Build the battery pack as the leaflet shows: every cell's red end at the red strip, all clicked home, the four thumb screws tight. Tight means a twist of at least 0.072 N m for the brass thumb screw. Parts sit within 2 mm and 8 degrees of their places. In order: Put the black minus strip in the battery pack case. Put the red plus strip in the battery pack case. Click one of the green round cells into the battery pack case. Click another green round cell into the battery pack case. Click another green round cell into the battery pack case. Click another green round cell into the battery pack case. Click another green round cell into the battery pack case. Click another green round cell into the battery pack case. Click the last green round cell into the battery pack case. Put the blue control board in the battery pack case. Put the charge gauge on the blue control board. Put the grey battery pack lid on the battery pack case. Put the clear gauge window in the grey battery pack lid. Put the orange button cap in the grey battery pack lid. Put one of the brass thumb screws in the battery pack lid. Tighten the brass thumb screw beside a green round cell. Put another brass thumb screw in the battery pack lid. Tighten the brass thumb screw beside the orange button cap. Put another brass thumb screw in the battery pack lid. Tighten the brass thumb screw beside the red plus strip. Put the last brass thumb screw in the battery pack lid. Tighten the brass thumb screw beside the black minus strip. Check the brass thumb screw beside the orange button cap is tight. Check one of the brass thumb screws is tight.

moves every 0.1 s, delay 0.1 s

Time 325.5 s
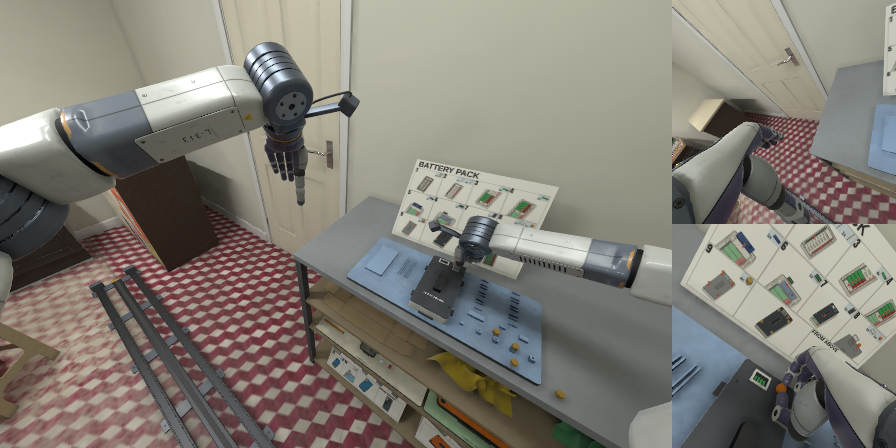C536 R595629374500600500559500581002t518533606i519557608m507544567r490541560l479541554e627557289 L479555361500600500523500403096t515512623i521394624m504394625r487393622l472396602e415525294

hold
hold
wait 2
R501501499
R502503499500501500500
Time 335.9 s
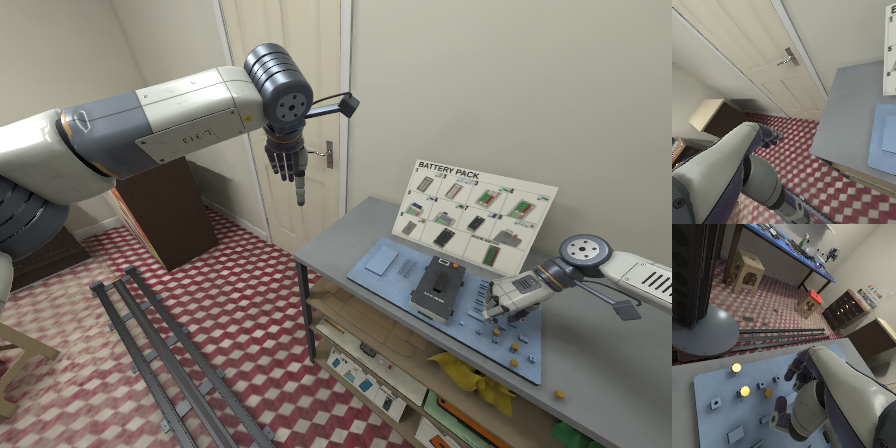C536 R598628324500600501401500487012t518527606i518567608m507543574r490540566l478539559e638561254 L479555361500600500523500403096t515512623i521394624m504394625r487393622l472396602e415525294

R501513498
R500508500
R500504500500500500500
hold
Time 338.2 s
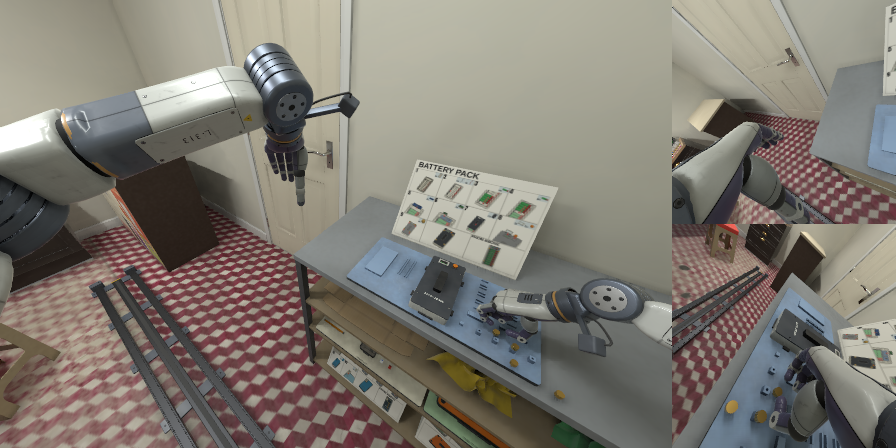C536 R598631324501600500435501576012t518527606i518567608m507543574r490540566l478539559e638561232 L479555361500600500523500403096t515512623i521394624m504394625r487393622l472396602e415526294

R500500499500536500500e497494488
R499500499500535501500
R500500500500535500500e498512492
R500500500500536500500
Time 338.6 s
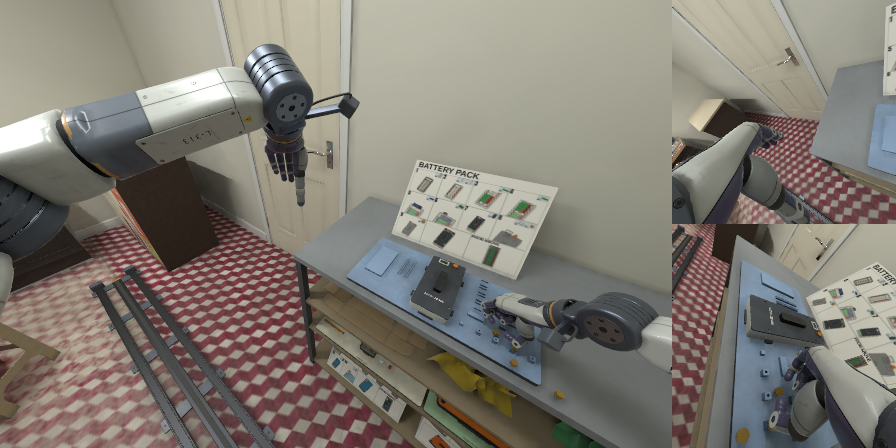C536 R598631323500600499476501597012t518527606i518567608m507543574r490540566l478539559e637560228 L479555361500600500523500403096t515512623i521394624m504394625r487393622l472396602e415525294

R501500501500536500500
R501499501501537500500e500517509
R501500501501537499500
R500500501500536499500
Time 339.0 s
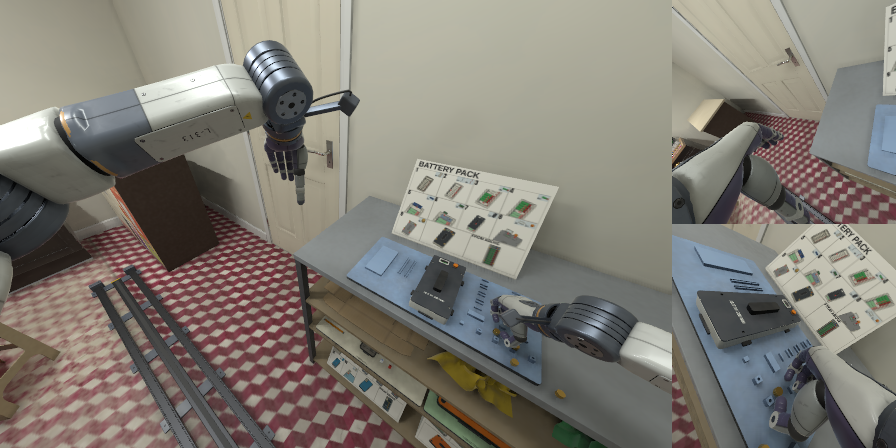C536 R598631323500600500525500597012t518527606i518567608m507543574r490540566l478539559e637567230 L479554361500600500523500403096t515512623i521394624m504394625r487393622l472396602e415525294

R500500500499536500500
R500500500500536500500e505492543
R500500500500536500500e504484549
R500501500499535500500
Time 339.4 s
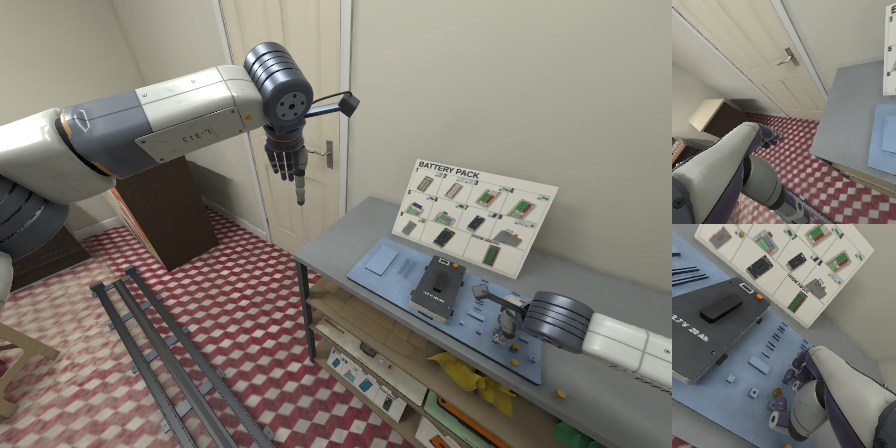C536 R598630323500600501567499574012t518527606i518567608m507543574r490540566l478539559e638564245 L479554361500600500523500403096t515512623i521394624m504394625r487393622l472396602e415525294

R500501500499536500500
R500501500499535499500
R500501500499532500500
R500500500499526500500
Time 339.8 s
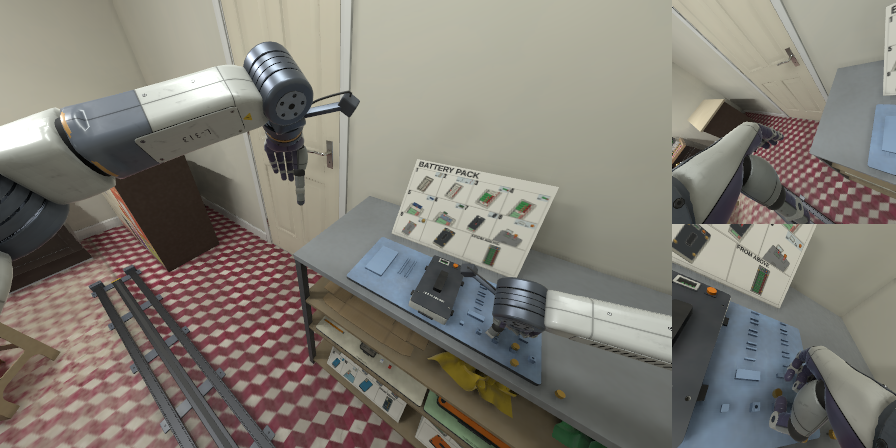C536 R598631323500600501593500537012t518527606i518567608m507543574r490540566l478539559e637560263 L479554361500600500523500403096t515512623i521394624m504394625r487393622l472396602e415525294

R500500499499520500500
R500501499499514500500
R500501499499509500500
R500501500
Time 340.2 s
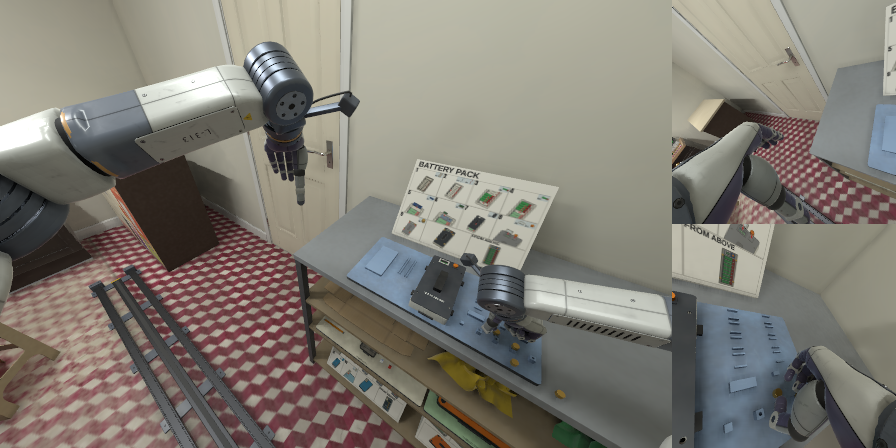C536 R599631323500600500599500515012t518527606i518567608m507543574r490540566l478539559e635559270 L479554361500600500523500403096t515512623i521394624m504394625r487393622l472396602e415525294

R500501500
hold
R500501500
hold
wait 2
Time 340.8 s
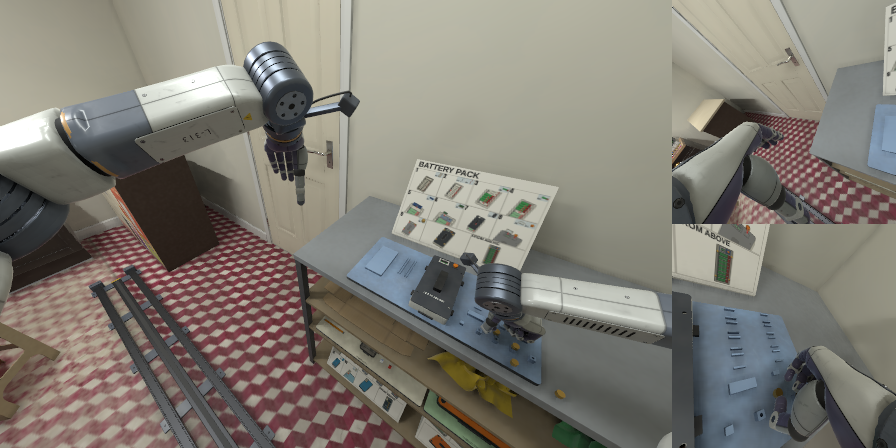C536 R599631323500600500599500515012t518527606i518567608m507543574r490540566l478539559e635558271 L479554361500600500523500403096t515512623i521394624m504394625r487393622l472396602e415525294

hold
R500499500500498500500
R500498500500495500500
R500498500500492500500
R499499500500489500500
R500500500500485500500
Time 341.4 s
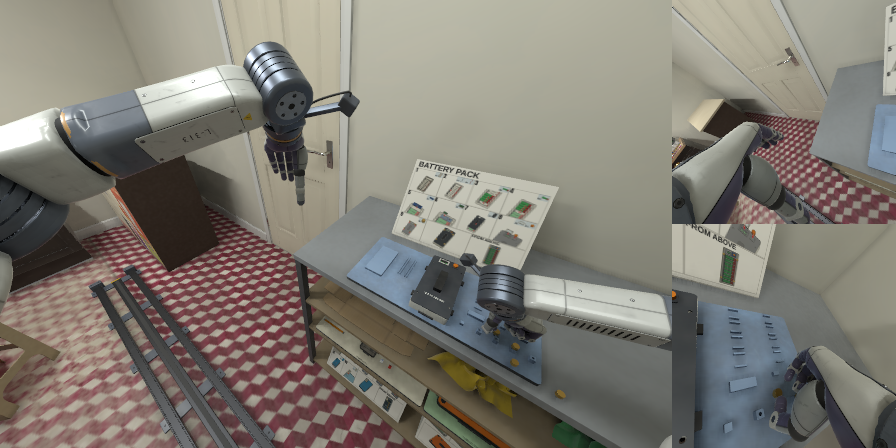C536 R598631323500600500597500523012t518527606i518567608m507543574r490540566l478539559e636559268 L479554361500600500523500403096t515512623i521394624m504394625r487393622l472396602e415525294

R500500500500480500500
R500500500500475500500
R500500500500471500500
R499500499500468500500
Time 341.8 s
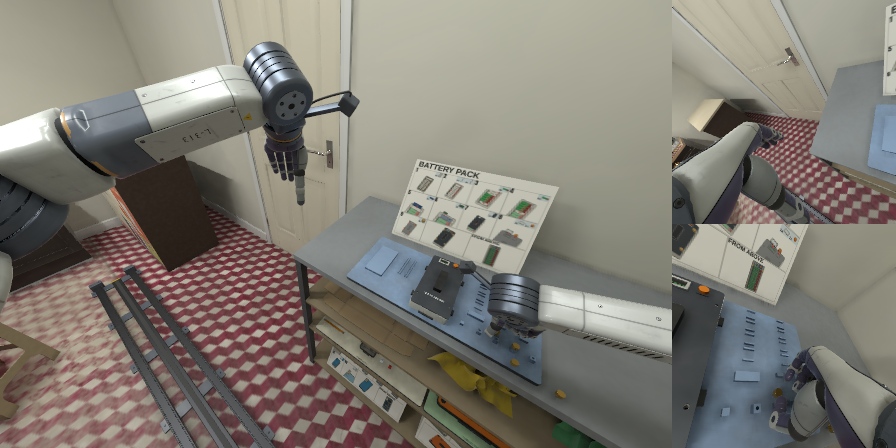C536 R598631323500600499584500554012t518527606i518567608m507543574r490540566l478539559e638561257 L479554361500600500523500403096t515512623i521394624m504394625r487393622l472396602e415525294

R500500500500466500500
R499500500501464501500
R500500500501464501500
R500500499501464501500
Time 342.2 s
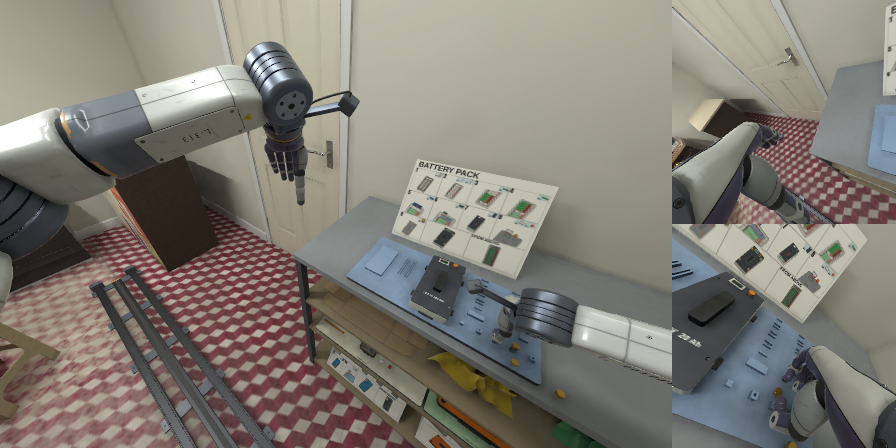C536 R598631323500600499556500583012t518527606i518567608m507543574r490540566l478539559e639561241 L479554361500600500523500403096t515512623i521394624m504394625r487393622l472396602e415525294

R500500500500465500500
R500500500500465500500e497491475
R499500501500464501500
R500500500500464501500
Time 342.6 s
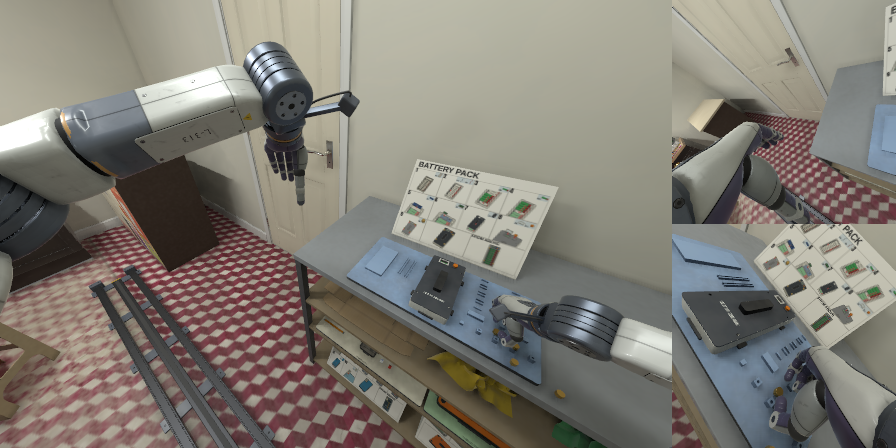C536 R598631323501600499511501599012t518527606i518567608m507543574r490540566l478539559e637557231 L479554361500600500523500403096t515512623i521394624m504394625r487393622l472396602e415525294

R500500500500464501500e499478501
R500500500500465501500
R500500501501466501500
R501500501501468500500
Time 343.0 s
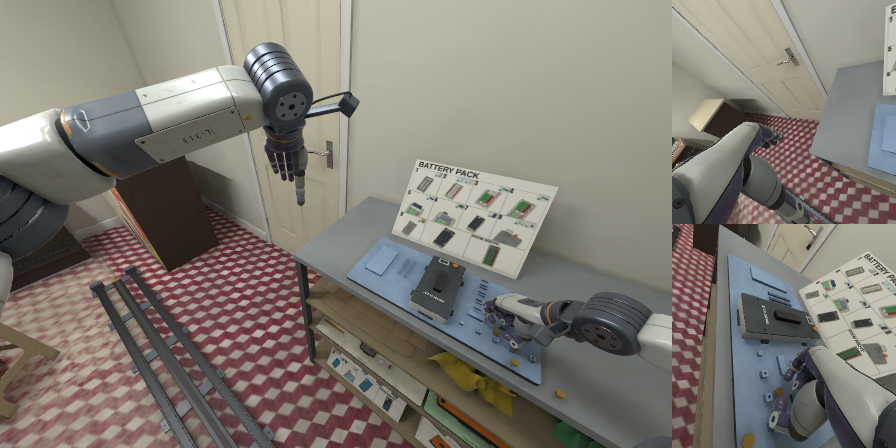C536 R598631323500600499464501593012t518527606i518567608m507543574r490540566l478539559e637549233 L479555361500600500523500403096t515512623i521394624m504394625r487393622l472396602e415525294

R500500501501468500500
R499500500500466500500
R498500500500464501500
R499500500500463501500
